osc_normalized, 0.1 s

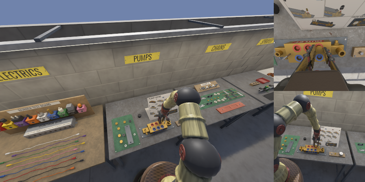R 594 -45 96, 0 0 -100, 35 -94 0, 30. Base. Camera 63 195 1058, 72 5 -69, 7 -100 0

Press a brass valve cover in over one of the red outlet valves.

[0.004, 0.002, 0.000, 0.003, 0.006, 0.000, 1.00, 0.000, 0.000, 0.000]
